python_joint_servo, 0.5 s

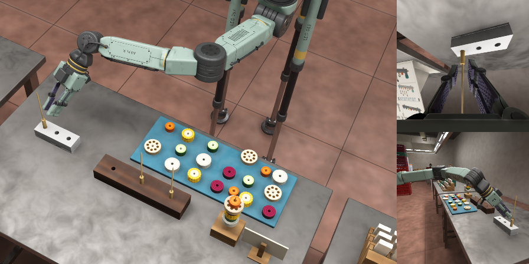R joints 21 99 95 73 122 68 110, 699 -620 107, 59 -39 -71, 55 83 0, 22. Torso joints 619. Base. Camera 1695 -48 1457, -60 -6 -80, -20 98 8
arm.servo_j([0.371, 1.722, 1.656, 1.279, 2.127, 1.185, 1.925])
arm.gripper.move(0.022)
torso.move(0.619)
base.move(0.000, 0.000, 0.000)

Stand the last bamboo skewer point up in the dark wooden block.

arm.servo_j([0.456, 1.698, 1.657, 1.059, 2.094, 1.118, 2.054])
